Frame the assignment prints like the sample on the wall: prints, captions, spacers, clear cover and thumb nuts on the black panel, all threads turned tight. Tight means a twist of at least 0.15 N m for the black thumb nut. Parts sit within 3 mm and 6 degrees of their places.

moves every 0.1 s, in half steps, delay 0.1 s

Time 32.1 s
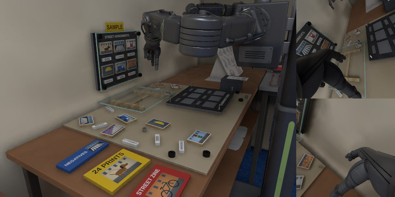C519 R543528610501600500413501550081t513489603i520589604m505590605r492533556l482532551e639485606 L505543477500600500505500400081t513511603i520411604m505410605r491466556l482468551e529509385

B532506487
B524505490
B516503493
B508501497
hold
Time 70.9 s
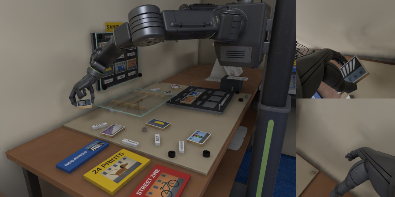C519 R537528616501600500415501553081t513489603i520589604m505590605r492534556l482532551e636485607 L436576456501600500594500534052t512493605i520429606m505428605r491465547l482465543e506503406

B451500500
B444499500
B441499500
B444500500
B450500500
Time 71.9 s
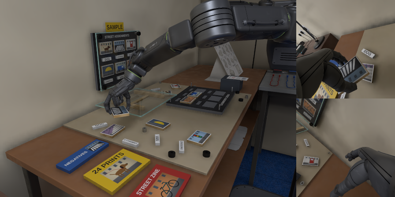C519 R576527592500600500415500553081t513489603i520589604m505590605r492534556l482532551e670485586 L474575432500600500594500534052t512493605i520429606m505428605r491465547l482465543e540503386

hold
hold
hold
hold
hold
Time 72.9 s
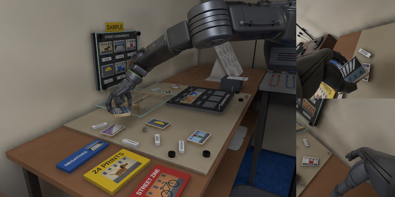C519 R574527593500600500415500553081t513489603i520589604m505590605r492534556l482532551e670485586 L479576437500600500595500530052t512493605i520429606m505428605r491465547l482465543e541503384

L615504580500526500500e494500511
L618506583500526500500e489496520
L618506583502526499500e484496529
L618506583501526497500e479500542
L618504583501526497500e476502550
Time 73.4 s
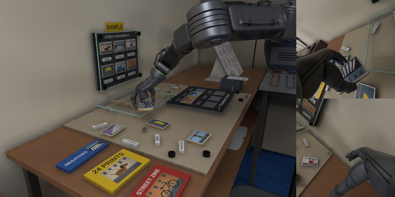C519 R574528593500600500415500553081t513489603i520589604m505590605r492534556l482532551e670485586 L502577454499600500599501513052t512493605i520429606m505428605r491465547l482465543e539503388

L621506584499526498500e472504565
L621508584500526500500e469492582
L621508584500528500500e468480600
L618508583502528499500e472466618
L617508581499526498500e478456641
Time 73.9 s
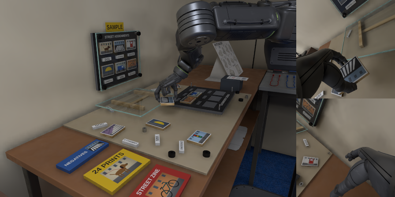C519 R574527593500600500415500553081t513489603i520589604m505590605r492534556l482532551e670485586 L526578471499600500600501495052t512493605i520429606m505428605r491465547l482465543e533501405

L617508579499526498500e488452654
L617508579499526498500e503460663
L617510579500526500500e514466663
L617512581500526500500e530476664
L617512581502526499500e548474667
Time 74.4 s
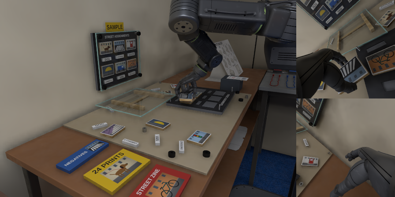C519 R575528593500600500415500553081t513489603i520589604m505590605r492534556l482532551e670485586 L549580488500600500597500477052t512493605i520429606m505428605r491465547l482465543e533494438

L617514581501526497500e559482656
L617516579501526497500e565502640
L616518577499526498500e566516624
L609522572500524500500e566524608
L597524566502522499500e562530590
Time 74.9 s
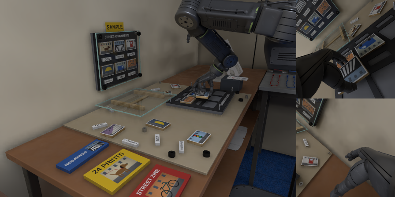C519 R575527593500600500415500553081t513489603i520589604m505590605r492534556l482532551e670485586 L572584505500600499592500460052t512493605i520429606m505428605r491465547l482465543e546494467

L578526553502518499500e550530567
L559528539502514499500e537530547
L534520522
hold
hold
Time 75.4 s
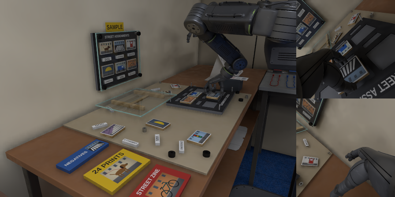C519 R575528593500600500415500553081t513489603i520589604m505590605r492534556l482532551e670485586 L586589514500600500587500450052t512493605i520429606m505428605r491465547l482465543e553499477

hold
hold
L505502498500498500500
L507506497501496497500e508500507
L507510497e508506507
L503510497
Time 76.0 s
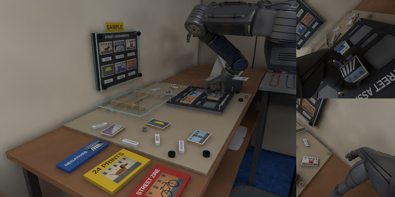C519 R575527593500600500415500553081t513489603i520589604m505590605r492534556l482532551e670485586 L587590514500600500587500451052t512493605i520429606m505428605r491465547l482465543e554499478

L501506497500498500500
hold
hold
L501500497
hold
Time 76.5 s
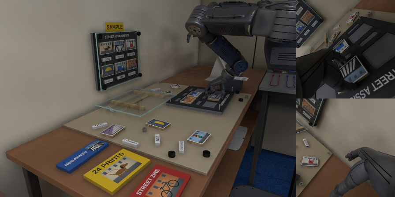C519 R575528593500600500415500553081t513489603i520589604m505590605r492534556l482532551e670485586 L587591514501600500588500452052t512493605i520429606m505428605r491465547l482465543e555500478

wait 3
L500502496
hold
hold
R483526490500490500500t500503501i500495501m500497500 Lt501491500i500505500m499504500
R465556485500480500500t500508501i500492501m500492500 Lt500497500i500502500m500501500
R447584480500470500500t500511501m500489500 Lt500501500i500499500m500499500
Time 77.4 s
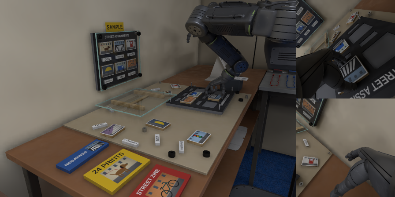C519 R573529593500600500414500551081t513491604i520586605m505588605r492534556l482532551e668486586 L587591514500600500588500452052t512493605i520428606m505428605r491465547l482465543e555500478

R440598479500466500500t500506500i500495500m500495500 Lt500501500
R435606477501462502500t500502500i500499500m499500500e432526504 Lt500502500i500498500m500498500
R435610477501462502500t500509501i500494501m500495500r500500499l500501499e428526501 L499498498t500502500i500497500m500497500
R437610476501464502500t500501500i500498500m500498500 L499482498t500503500i500495500m500495500
R437610478501464502500t500507500i500497500m500497500 L496462495i500495500m500495500e496468491
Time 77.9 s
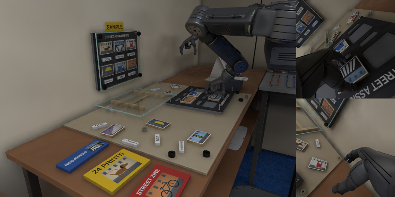C519 R561550589501600500404501528063t513503605i520578606m505579605r492534555l482533550e655491587 L587591514500600500588500452057t512496605i520426606m505426605r491465547l482465543e554500478

R439612477501464502500t500497499i500501499 L478446479t500502500i500498500m500498500r500500502l500500502e477456469
R439612477501464502500 L453442458r500501503l500501503e456450441
R442612478501468502500 L428448436r500501506l500502505e436454410
R444610479501470502500t500498500 L409456425r500501505e432450392
R455604483501476502500m500501500 L399466416r500500503l500500502
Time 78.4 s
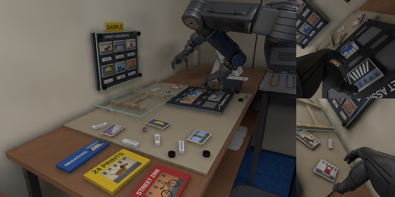C519 R549572585501600500400501504064t513501604i520578605m505578605r492533555l482533550e639502585 L579581507501600500588500452063t512498605i520423606m505422605r492466552l482467547e545490465

R467590486501480502500 L395472413r500500502l500500501
R483562490 L396476411r500500502l501500501e454454363
R493532494 L396478411e464456356
L396480411l500500501e471472342
L395482411l500500501e476500320
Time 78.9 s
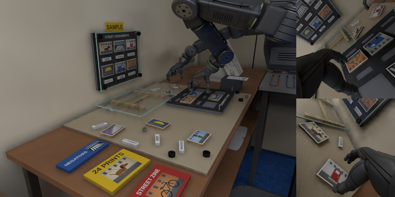C519 R543587583501600500400501494065t513500604i520578605m505578605r492533555l482533550e633511582 L557576490501600500588499452063t512498605i520423606m505423605r492466555l482467549e536481437

L395484411e487528300
L395486411e503550292
L393486412e523560297
L392486410e542566315
L392488410e554568338
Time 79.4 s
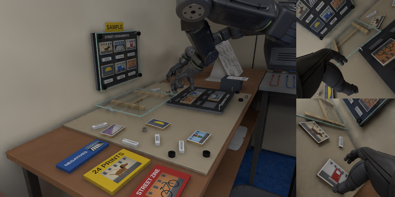C519 R543587583500600500400500494065t513500604i520578605m505578605r492533555l482533550e633511582 L535573473501600500588499452063t512498605i520423606m505423605r492466555l482467550e537490396

L395490411e561568358
L404492418e558560391
L418492429e549546419
L446494452e532526453
Le514514483
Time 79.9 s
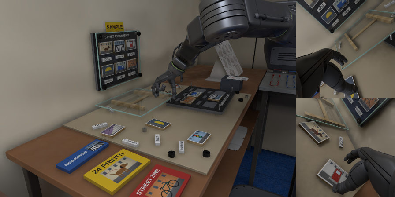C519 R543587583500600500400500494065t513500604i520578605m505578605r492533555l482533550e633511582 L515571457501600500588499452063t512498605i520423606m505423605r492466555l482467550e548501374

L491496491
hold
hold
hold
R505522498
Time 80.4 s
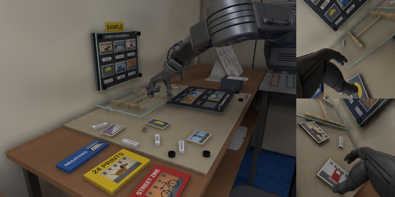C519 R543587583500600500400500494065t513500604i520578605m505578605r492533555l482533550e633511582 L513571455501600500588499452063t512498605i520423606m505423605r492466555l482467550e548502373

R507544497499502503500
R507550497
R505540498t500503500i500496500m500497500
Rt500506500i500493500m500492500
R502508499m500493500
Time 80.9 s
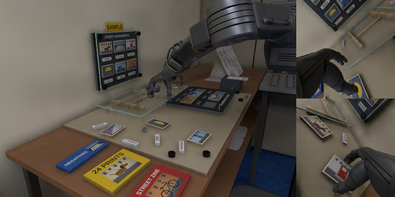C519 R544595583500600500400499494059t513503604i520574605m505575605r492533555l482533550e633516582 L513571455501600500588499452063t512498605i520423606m505423605r492466555l482467550e548502373

R502502499t500505500i500494500m500495500
Rt500501500i500499500m500499500
Rt500506500i500498500m500498499
Rt500511500i500496500m500496499r500501498l500500498
Rt500514499i500494500m500495499r500500497
R502496499l501500498
R502482499t501513499i500492500m500493499r500500498l501501498
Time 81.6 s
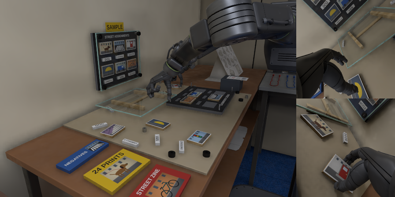C519 R544595583499600500400499494052t512507604i520571605m505571605r492534553l482533548e632516581 L513571455501600500588499452063t512498605i520423606m505423605r492466555l482467550e548502373

R504466494500496500500r500500498e502476504
R512456468500476500500i499492500r500500498l500500498
R523454439500450500500r500500498l500500498
R532464411500430500500
R537472398500418500500r500500498l500500498
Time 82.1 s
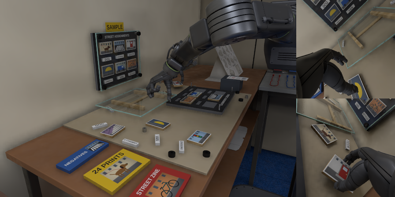C519 R546588575500600500403500474051t513507604i520571605m505571605r492534550l482534545e636513583 L513571455501600500588499452063t512498605i520423606m505423605r492466555l482467550e548501373

R539480392500412500500
R539484391500410500500
R540486390497410499500r500501499l500501499e481518491
R540488388497410499500e475516487
R540490388497410499500e464512483
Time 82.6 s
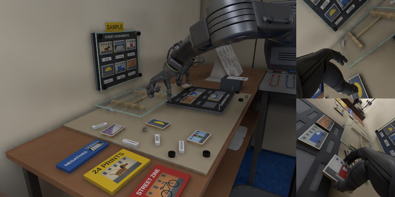C519 R553585554500600500436500423051t513507604i520571605m505571605r492534548l482535543e636517583 L513571455501600500588499452063t512498605i520423606m505423605r492466555l482467550e548501373

R540492388498408501500e455512478
R540494388497408499500r500501499
R540496388497410499500
R540496390499410498500
R540498390500410500500e433510458
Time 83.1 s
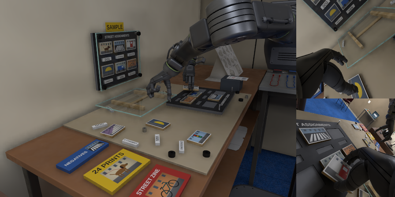C519 R561584531500600500494500400051t513507604i520571605m505571605r492535547l482535543e626519578 L513571455501600500588499452063t512498605i520423606m505423605r492466555l482467550e548501373

R539498391500410500500e428506451
R539500391500410500500e420494444
R539502391499410498500e413478434
R539504391499412498500e405462420
R538508395500414500500e411464415
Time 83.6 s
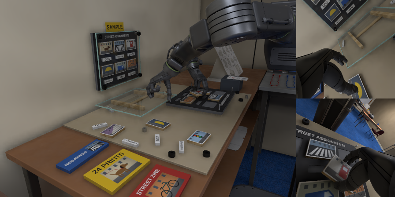C519 R568584509500600500554500416051t513507604i520571605m505571605r492535547l482535543e610517566 L513571455501600500588499452063t512498605i520423606m505423605r492466555l482467550e548501373

R539512401500418500500e421478411
R533520417500432500500e437488419
R526524436500446500500e449494426
R518518461500468500500e466494449
hold
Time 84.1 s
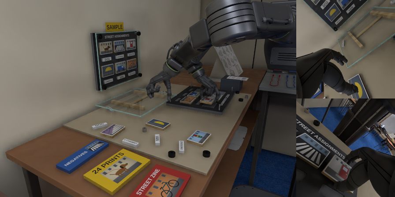C519 R574588493500600500586500449051t513507604i520571605m505571605r492535547l482535543e597513551 L513571455501600500588499452063t512498605i520423606m505423605r492466555l482467550e548501374

hold
R504500498 L503498501
hold
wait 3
R503500503
hold
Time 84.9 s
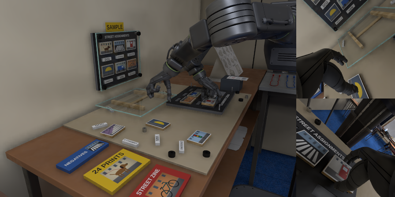C519 R574589492500600500587500450051t513507604i520571605m505571605r492535547l482535543e597513550 L513571455501600500588499452063t512498605i520423606m505423605r492466555l482467550e548501373

hold
hold
hold
R504502500
R506508499
R507510501
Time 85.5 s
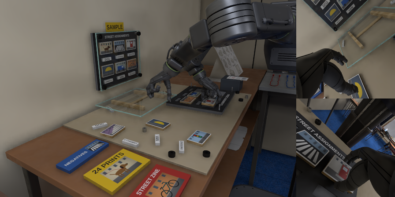C519 R574589492500600500587500450051t513507604i520571605m505571605r492535547l482535543e597513550 L513571455501600500588499452063t512498605i520423606m505423605r492466555l482467550e548501373

R505510502
R503508501
hold
hold
hold
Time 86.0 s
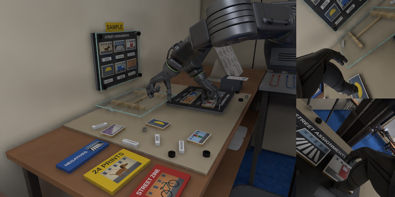C519 R575591492500600500587500450052t513506604i520571605m505571605r492536547l482535543e597515550 L513571455501600500588499452063t512498605i520423606m505423605r492466555l482467550e548501373

Rt501510500i500495500m500496500r500501500
Rt500503500i500498500m500499500
Rt500499500i500501500m500501500r500499500
Rt500499500m500502500r500499500
Rt500499500i500502500m500502500
Rt500498500i500503500m500503500
Rt500496500i500505500m500505500r500500501l500500501
Rt500497500m500506500r500498502l501498502
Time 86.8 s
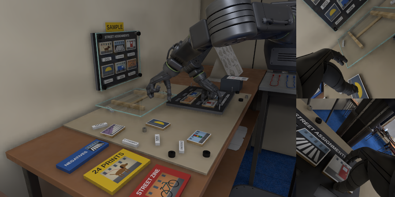C519 R575591492500600500587500450059t513503604i520575605m505574605r492535547l482535543e597515550 L513571455501600500588499452063t512498605i520423606m505423605r492466555l482467550e548501373

Rm500505500r500499505l500498504
Rm500504500r500499504l500499503
R503496501l500500502
R503480501m500501501r500500502l500500501
R500462504498504501500i500501500l500500501
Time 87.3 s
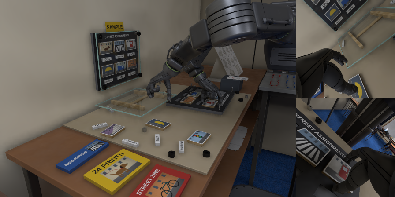C519 R575590492500600500587500450065t513501604i520577605m505580605r492533552l482533547e597514550 L513571455501600500588499452063t512498605i520423606m505423605r492466555l482467550e548501373

R487454519498526501500m500499500r500500502l500500501e511472526
R471458537500550500500r500500503l501500503
R458470552500572500500m500499500
R450480560500582500500
R449488562498586501500e542494556
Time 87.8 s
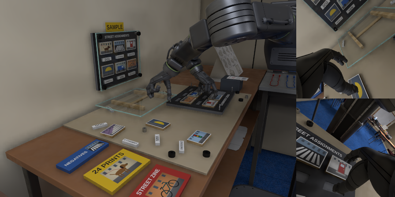C519 R569583499500600500565500424065t513501604i520578605m505579605r492533556l482533550e602510558 L513571455501600500588499452063t512498605i520423606m505423605r492466555l482467550e548501373

R447492563498588501500e543492551
R447494563500588500500e543490547
R448494565500588500500e538490540
R450496564500586500500e539488537
R450498564501586502500e537486534
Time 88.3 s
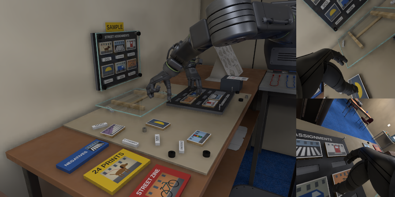C519 R557582512501600500509500400064t513501604i520578605m505578605r492533556l483533550e611508568 L513571455501600500588499452063t512498605i520423606m505423605r492466555l482467550e548501373

R447500563501586502500e529484526
R447500563501588502500e523480522
R447500563499588503500e514470511
R449500562499588503500
R449500562501586502500
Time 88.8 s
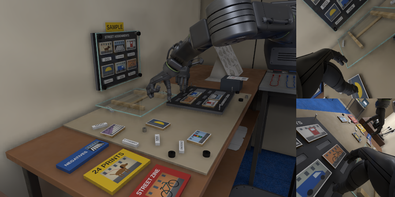C519 R546583524500600500450500413064t513501604i520578605m505578605r492533556l483533550e615503572 L513571455501600500588499452063t512498605i520423606m505423605r492466555l482467550e548501373

R449502562501586502500e491458489
R449504562501586502500e479454477
R450504560501586502500e464446459
R456504553501574502500e450442441
R462502543501562502500e451450439
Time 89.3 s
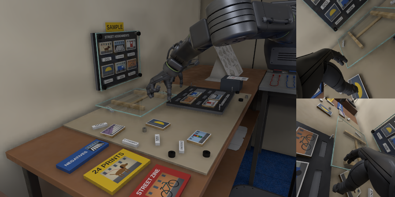C519 R536584537500600500410500457064t513501604i520578605m505578605r492533556l483533550e611493567 L513571455501600500588499452063t512498605i520423606m505423605r492466555l482467550e548501373

R468502536501552502500e464470455
R470506535500552500500e485510487
R464514542500560500500e504560518
R463516545501562502500e513580529
R472512536502546504500
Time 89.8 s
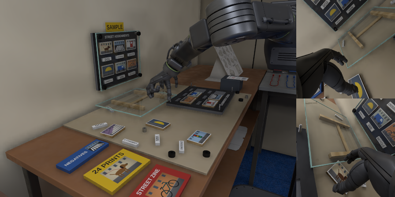C519 R528586545501600499400501494064t513501604i520578605m505578605r492533556l483533550e608496564 L513571455501600500588499452063t512498605i520423606m505423605r492466555l482467550e548501373

hold
R497500508501510502500
hold
R504500500
R504500500
hold
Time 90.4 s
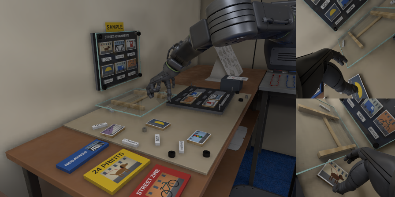C519 R526587547500600500400500506064t513501604i520578605m505578605r492533556l483533550e609500566 L513571455501600500588499452063t512498605i520423606m505423605r492466555l482467550e548501373

R502500499
R504518498e498526501
R504542498e502556505 Le497502503
R504552500e504566505
R503544501500500500500t500503500i500499500m500499500e506560504
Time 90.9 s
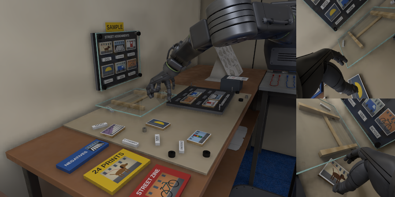C519 R526590547500600500400500506064t513501604i520578605m505578605r492533556l483533550e609506567 L513571455501600500588499452063t512498605i520423606m505423605r492466555l482467550e548501373

R503526501t500506500i500495500m500493500
Rm500490500
Rt500506500i500495500m500495500
Rt500501500i500495500
Ri500499500
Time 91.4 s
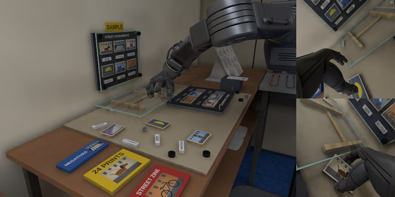C519 R526595547500600500400500505054t513506604i520572605m505572606r492533556l483533550e610510567 L513571455501600500588499452063t512498605i520423606m505423605r492466555l482467550e548502373

Rt500505500i500499500m500496499r500500499
Rt500511500i500497500m500494499r500500498l500500498
Rt500514500i500495500m500493499r500500497
R507498506
R513496514t501513499i499494500m500493499r500500497l500500498
R517496523
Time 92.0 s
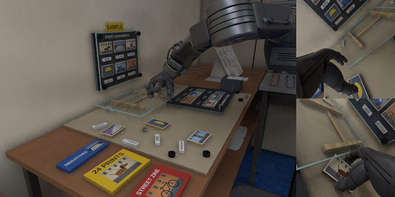C519 R527595547500600500400500506052t513507605i520572605m505572605r492533553l482533548e610510567 L513571455501600500588499452063t512498605i520423606m505423605r492466555l482467550e548502373

R520494524r500500498l501500498
R517484519r499500498l501501498
R515470513500498500500e519494518
R528460503500478500500r500500498l500500498e529484526
R548460494500452500500e545482537
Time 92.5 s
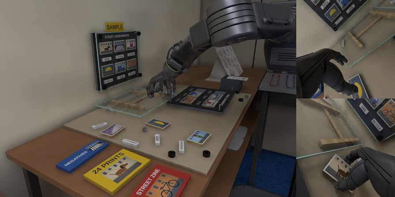C519 R529592551500600500400500505052t513507605i520572605m505571605r492533550l483534545e615508571 L513571455501600500588499452063t512498605i520423606m505423605r492466555l482467550e548502373

R569464487500430500500e556476541
R579472485500418500500t500512499r500501499l500501499e560494541
R583478480500412500500
R583486480498408501500
R585486479498408501500
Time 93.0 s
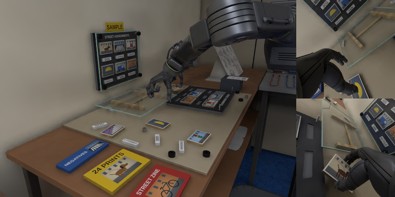C519 R543586549500600501410501457052t513507605i520572605m505571605r492534548l482534544e627508580 L513571455501600500588499452063t512498605i520423606m505423605r492466555l482467550e548501373

R585488479496408502500r499501499l500501499
R585490479497408499500e536536512
R585492479497406499500e527526507
R585494479497406499500e517520503
R585496479497408499500e507512501
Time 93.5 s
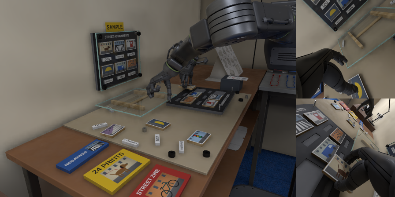C519 R559585545500600501453501412052t513507605i520572605m505571605r491535547l482535543e636515583 L513571455501600500588499452063t512498605i520423606m505423605r492466555l482467550e548501373

R585496479497408499500e502508499
R585498479499408498500e497496499
R585500479499408498500e492496497
R585502479499408498500e485488496
R583502480499408498500e478472495
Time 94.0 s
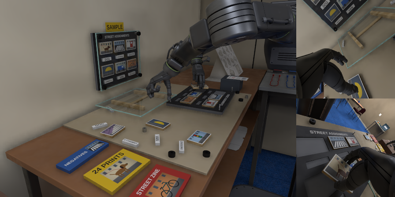C519 R576584541499600500515500401052t513507605i520572605m505571605r491535547l482535543e636515583 L513571455501600500588499452063t512498605i520423606m505423605r492466555l482467550e548501373

R584504482499408498500e468450492
R586508481501408497500e459442488
R586512481501410497500e460452485
R578518483501418497500e467474486
R566526486499430498500e469488485
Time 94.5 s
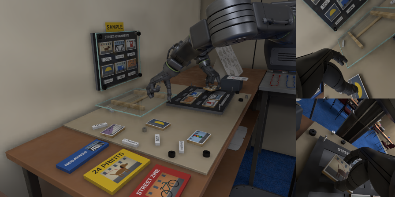C519 R592586537499600500571500429052t513507605i520572605m505571605r491535547l482535543e630506581 L513571455501600500588499452063t512498605i520423606m505423605r492466555l482467550e548501373

R546522490499452498500e475496487
Re483494492
R511504500
hold
hold
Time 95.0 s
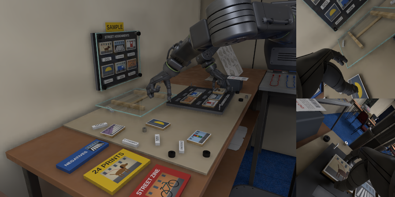C519 R599589535500600499587499450052t513507605i520572605m505571605r491535547l482535543e628505580 L513571455501600500588499452063t512498605i520423606m505423605r492466555l482467550e548501373

hold
R502504499501498502500
R502508499501496502500
R502510499
R503510501
hold
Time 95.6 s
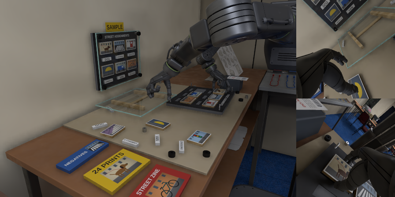C519 R599590535500600500587500452052t513507605i520572605m505571605r491535547l482535543e627506580 L513571455501600500588499452063t512498605i520423606m505423605r492466555l482467550e548501373

hold
hold
hold
Rt500506500i500497500m500496500r500501500 L503458501e507502490
Rt500501500i500501500m500500501r500500499 L502418499
